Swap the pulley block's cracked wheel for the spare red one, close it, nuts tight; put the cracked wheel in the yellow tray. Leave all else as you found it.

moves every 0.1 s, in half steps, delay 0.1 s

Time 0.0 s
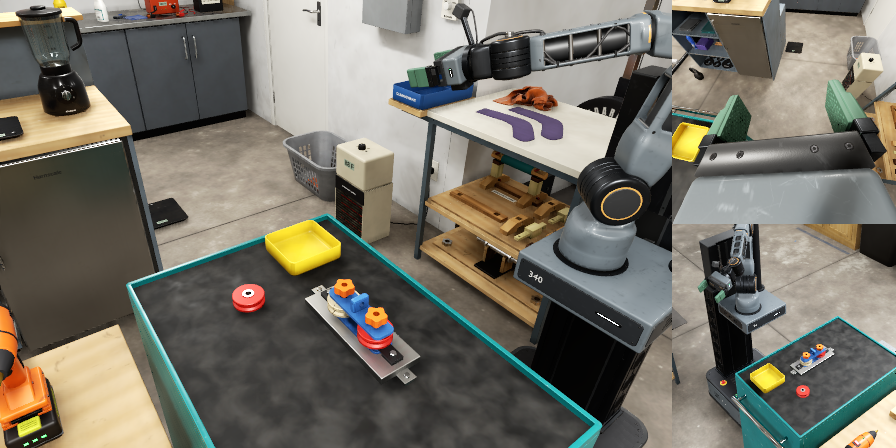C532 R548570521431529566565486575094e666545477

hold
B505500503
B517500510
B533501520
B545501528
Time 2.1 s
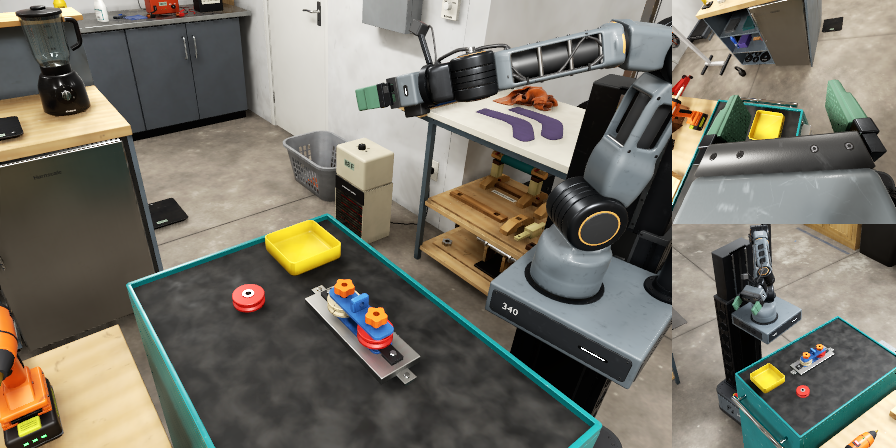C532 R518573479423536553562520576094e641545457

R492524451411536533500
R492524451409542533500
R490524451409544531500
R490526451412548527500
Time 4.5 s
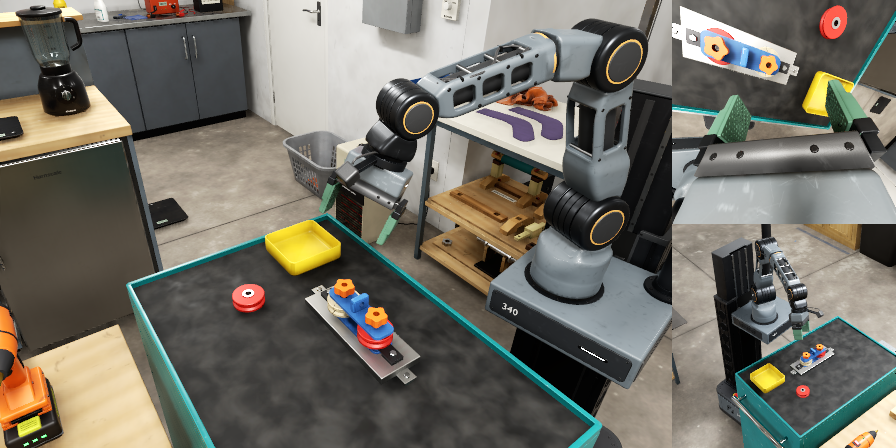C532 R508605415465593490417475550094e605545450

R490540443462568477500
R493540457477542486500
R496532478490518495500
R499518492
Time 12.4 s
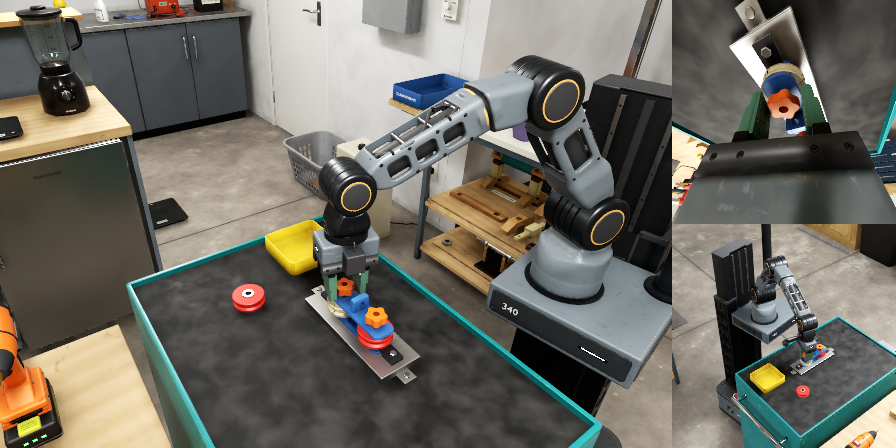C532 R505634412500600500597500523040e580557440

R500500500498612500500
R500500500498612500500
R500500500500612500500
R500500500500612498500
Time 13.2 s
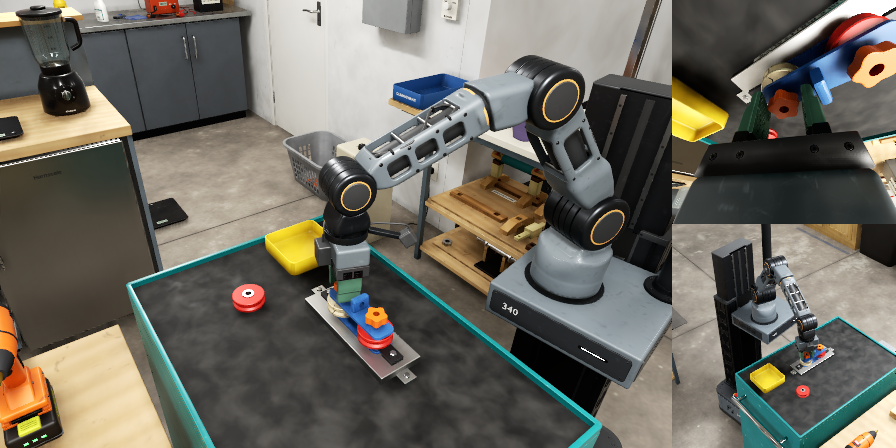C532 R505634412500600500514500401040e580557440

R500500500500612500500
R500500500498612500500
R500500500498612500500
R500498500500614500500
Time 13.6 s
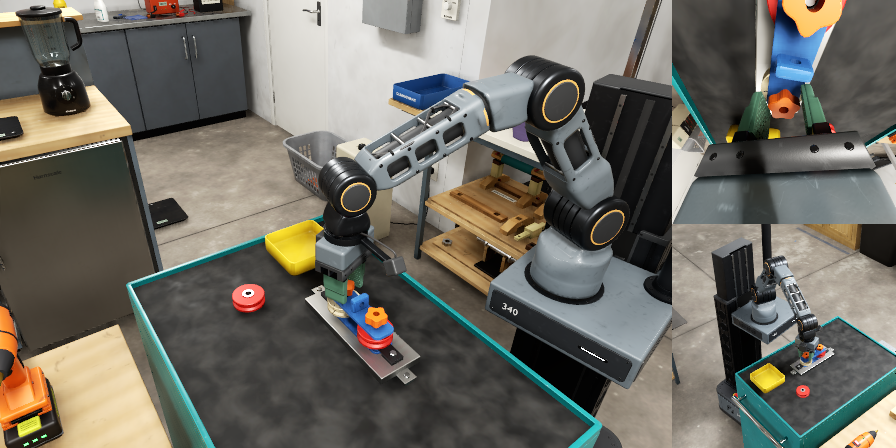C532 R505634412500600500436500423040e580557440

R500500500500612500500
R500500500498612500500
R500500500498612500500
R500500500500612500500
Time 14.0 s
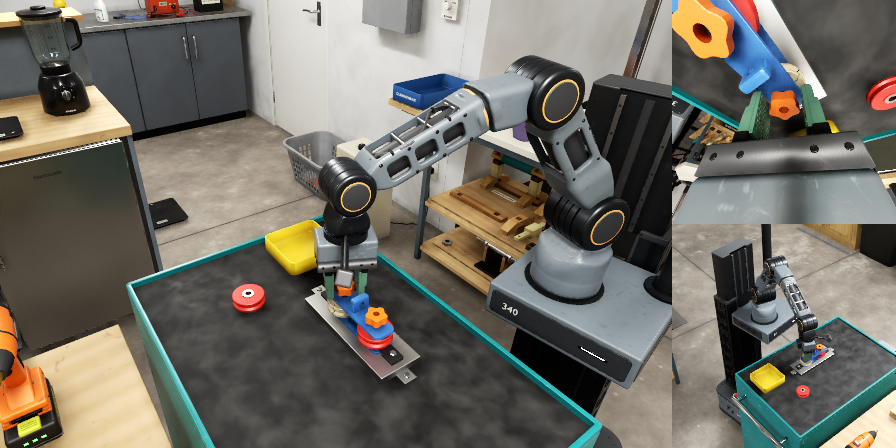C532 R505634412500600500400500496040e580557440

R500500500500612500500
R500500500500608500460
R500500500500590500500
R500500500500564500500
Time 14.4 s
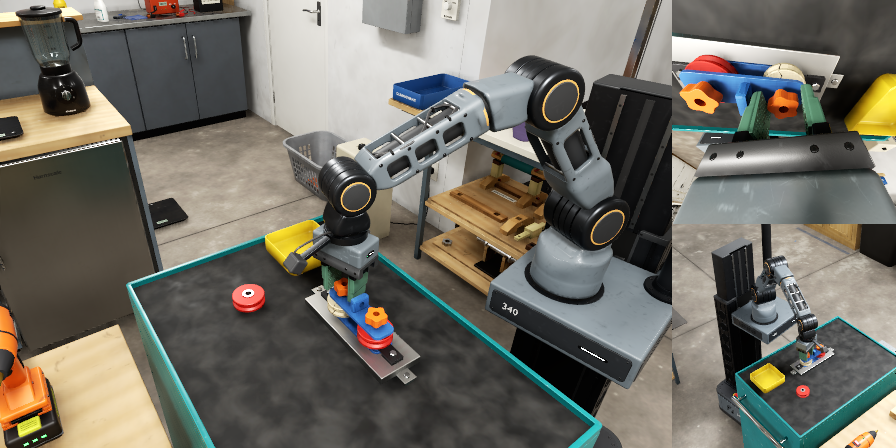C532 R505634412500600500427500569040e580557440

R500500500500534500500
R500498500500512500500
hold
hold
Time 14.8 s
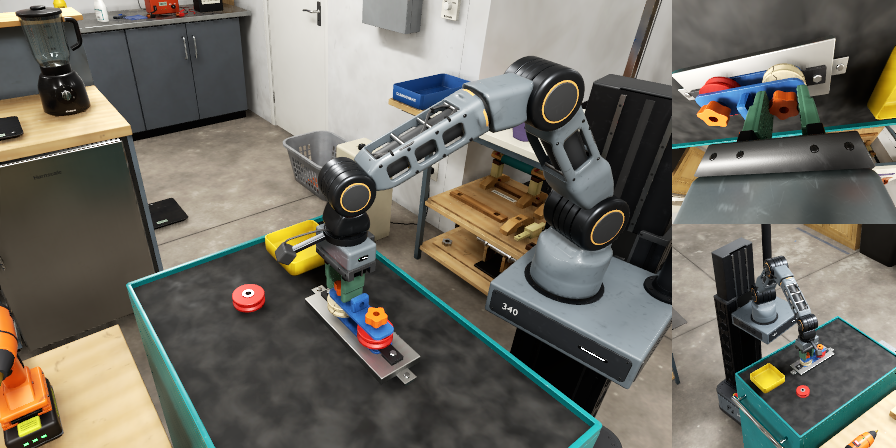C532 R505634412500600501444500583032e580557440

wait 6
R500496500500476500500
R500496500500450500500
R500496500500422500500
R500496500500400500500
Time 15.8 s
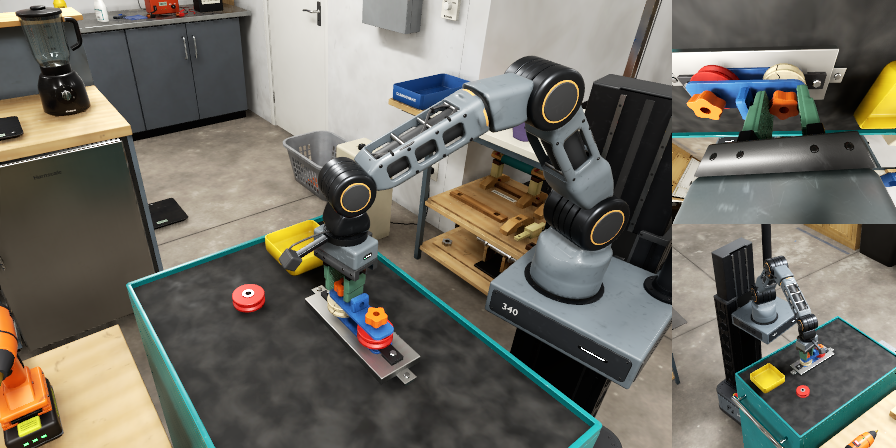C532 R505634412500600500426500567032e580557440

R500496500500390500500
R500496500500388500500
R500496500500388500500
R500496500500388500500
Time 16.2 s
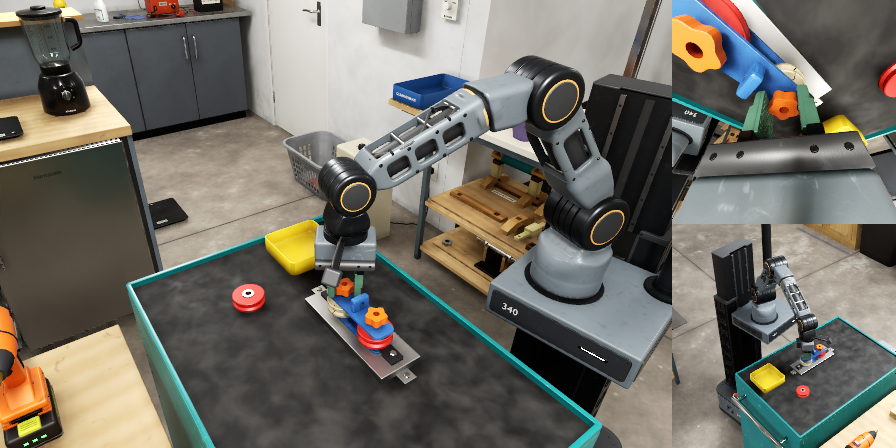C532 R505634412500600500400500492032e580557440

R500496500500388500500
R500496500502388500500
R500496500502388502500
R500496500500388500500
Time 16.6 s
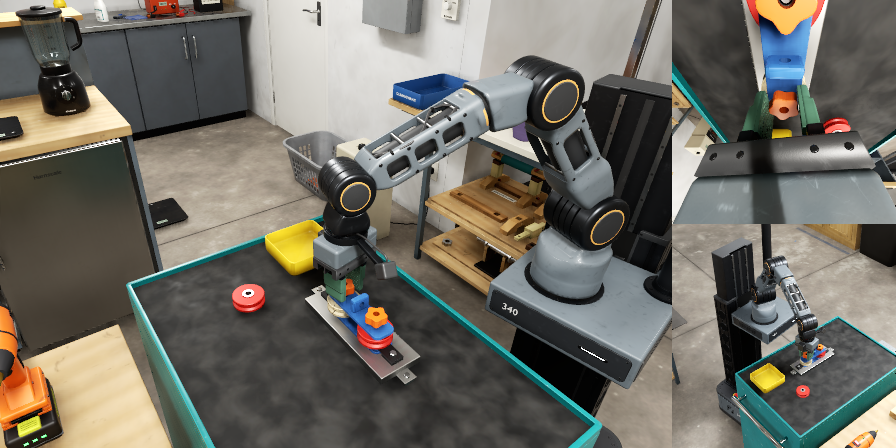C532 R505634412500600500438500421032e580557440

R500496500500388500500
R500496500500386502500
R500496500502386500500
R500496500502388500500
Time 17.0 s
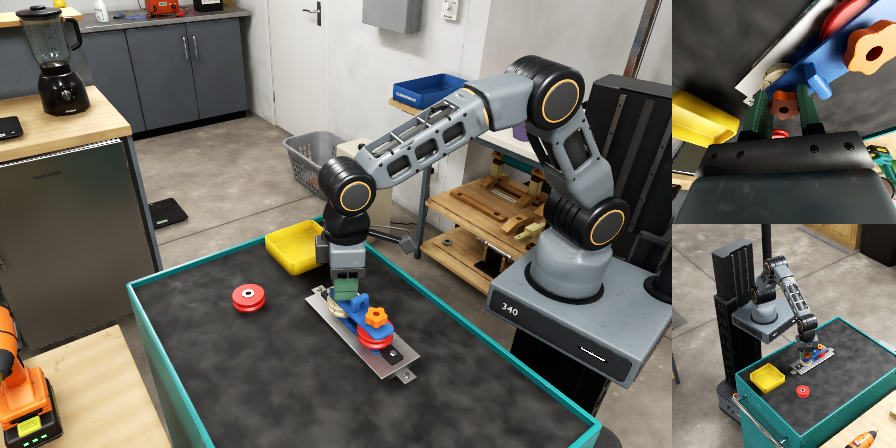C532 R505634412500600500517500401032e580557440

R500496500500388502500
R500496500500388502500
R500496500502388502500
R500496500502388502500
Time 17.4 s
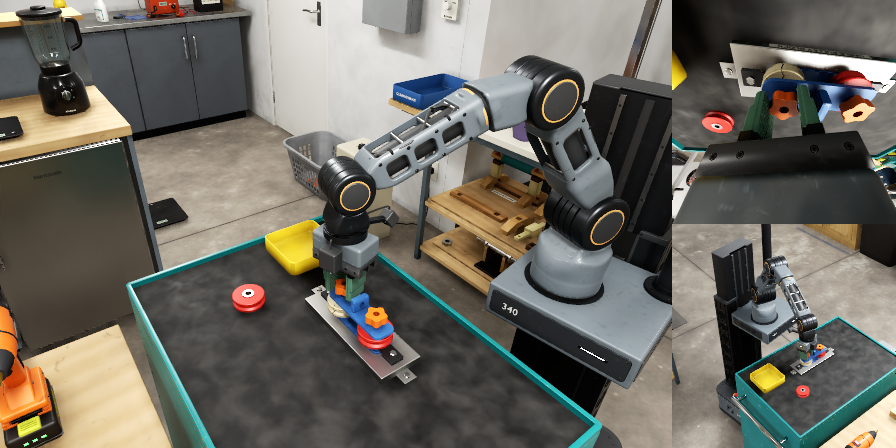C532 R505634412500600500584499446032e580557440

R500496500500388502500
R500496500500388502500
R500496500502386502500
R500496500502386502500
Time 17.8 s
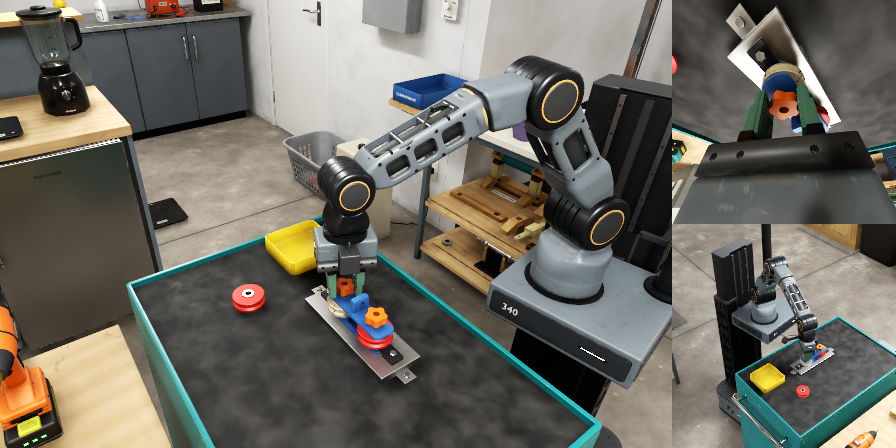C532 R505634412501600500597499526032e580557440

R500496500500388502500
R500496500500388502500
R500496500500388502500
R500496500500392502510
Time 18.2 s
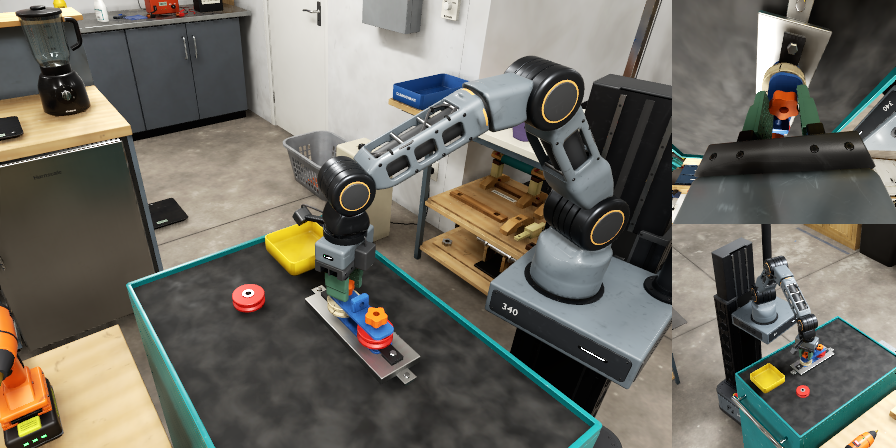C532 R505634412501600500545500589032e580557440

R500496500500410502508
R500496500500436500500
R500496500500466500500
R500498500500488502500
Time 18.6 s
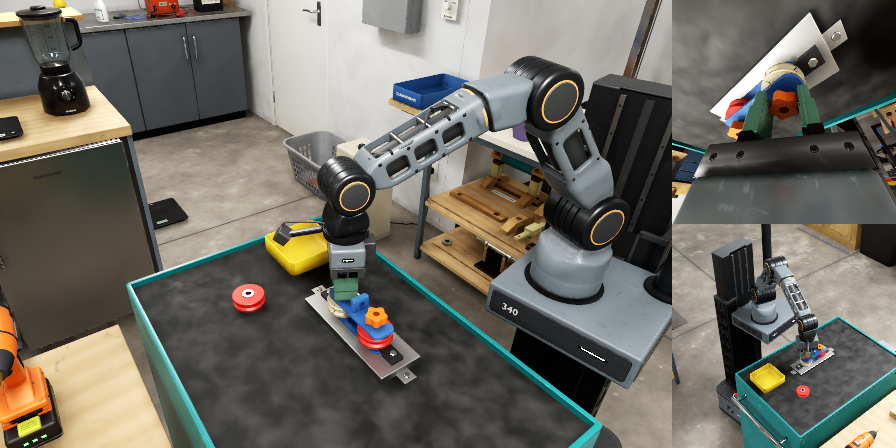C532 R505633412501600500489500599037e580557440

hold
hold
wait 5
R500502500
hold
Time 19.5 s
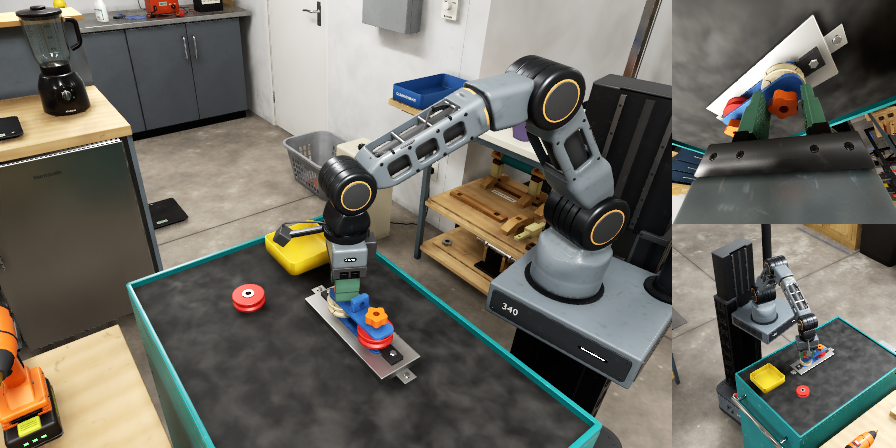C532 R505633412500600500487500599040e581557440

hold
hold
R500498500500522500500
R500498500500550500500
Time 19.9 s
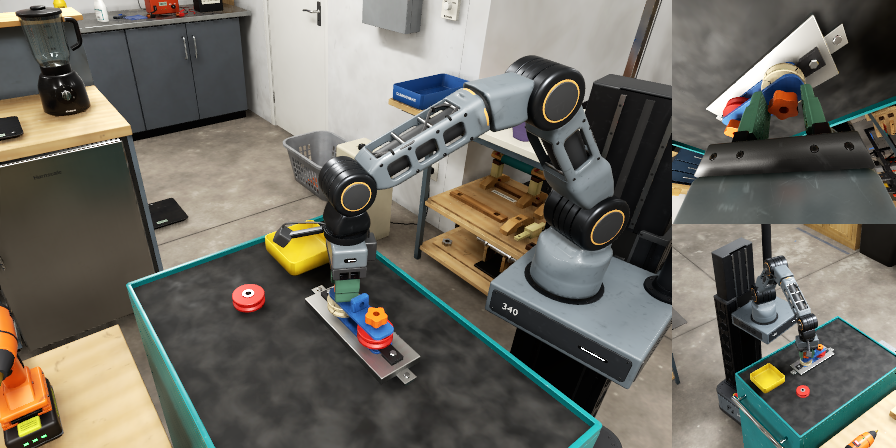C532 R505633412500600500488500599040e580557440

R500500500498578500500
R500500500498600500500
R500500500500610500500
R500500500500612500500
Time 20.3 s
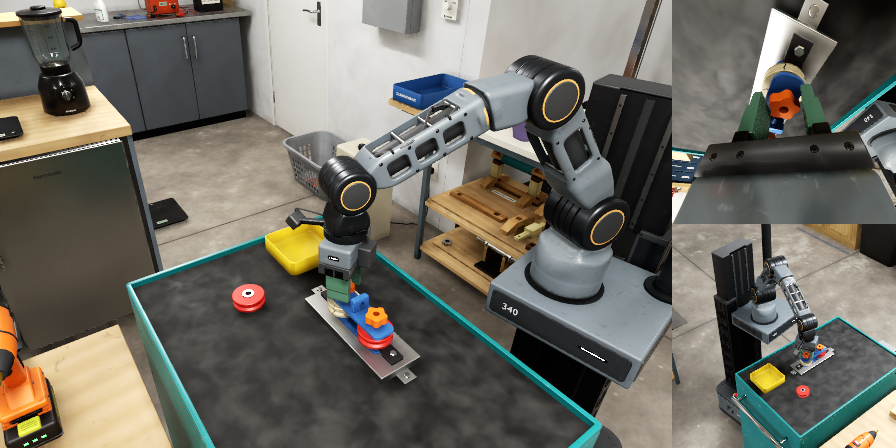C532 R505633412500600500549500587040e580557440

R500500500498612500500
R500500500498612500500
R500500500500612498500
R500500500500612498500
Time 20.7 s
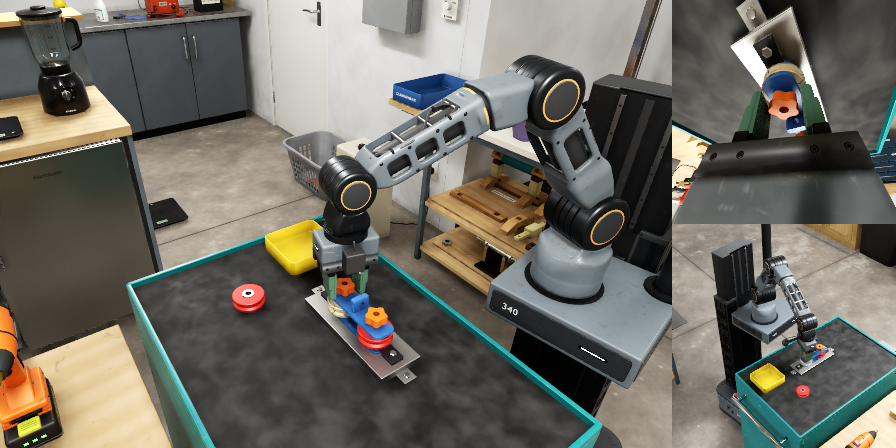C532 R505633412500600500597500523040e581556440

R500500500500612500500
R500500500500612500500
R500500500498612500500
R500500500498612500500
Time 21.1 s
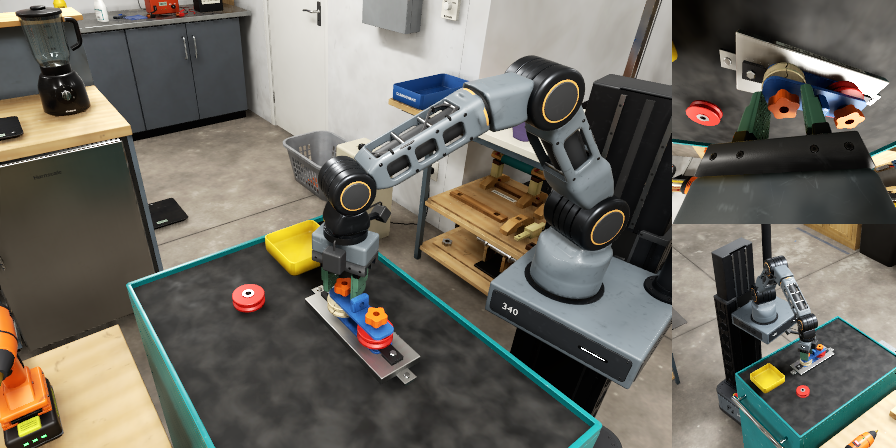C532 R505633412500600500583500444040e580557440

R500498500500612500500
R500500500500612500500
R500500500500614500500
R500500500498614500500
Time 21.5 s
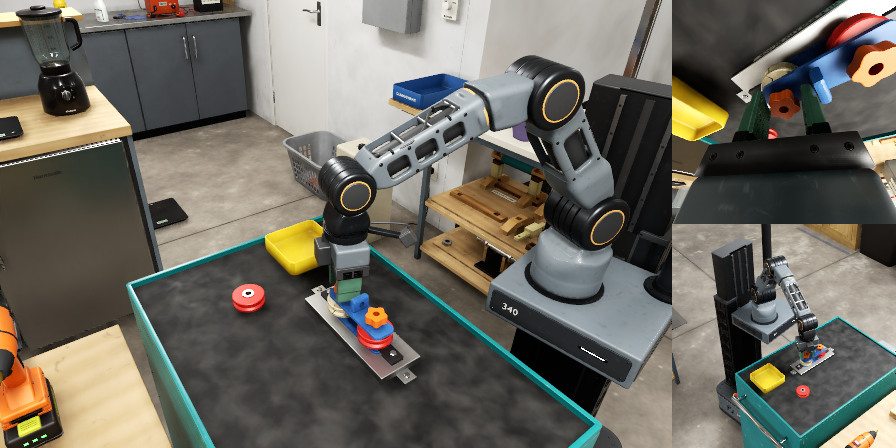C532 R505634412500600500514500401040e580557440

R500500500498612500500
R500500500500612500500
R500500500500612500500
R500500500500612500500
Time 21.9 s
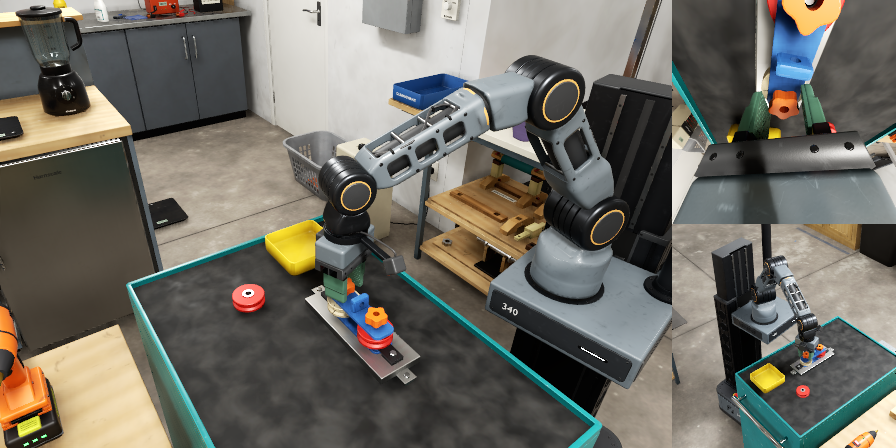C532 R505633412500600500436500423040e581557440

R500500500498612500500
R500500500498612500500
R500500500500612500500
R500500500500612500500
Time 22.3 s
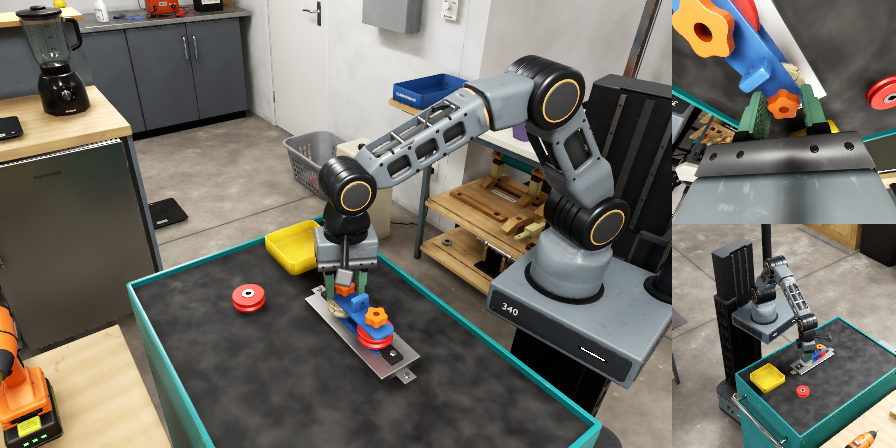C532 R505633412500600500400500496040e580557440

R500500500500612500500
R500498500498608500460
R500500500498588500500
R500500500500564500500
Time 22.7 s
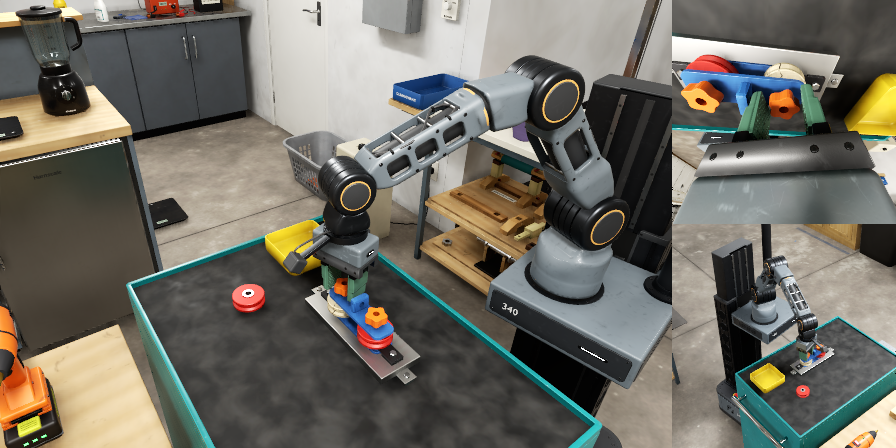C532 R505633412500600500427500569040e580557440

R500500500500536500500
hold
hold
hold
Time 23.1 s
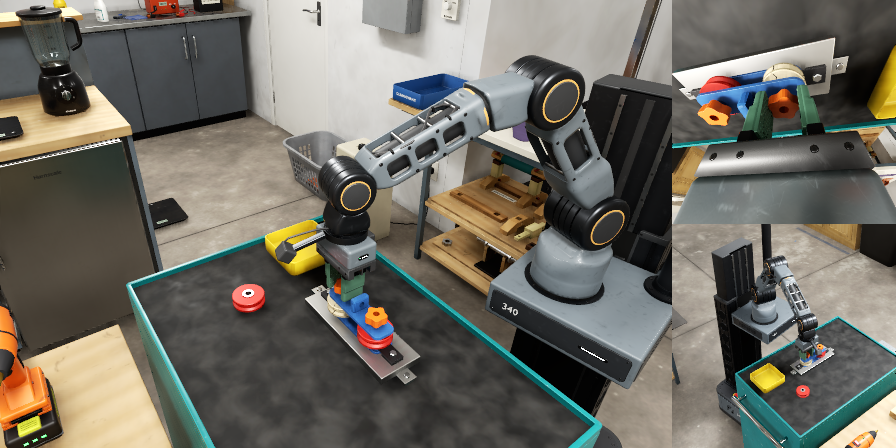C532 R505633412500600500445500583032e580557440

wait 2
R500500500500476500500
R500500500500450500500
R500500500500422500500
R500500500502400500500
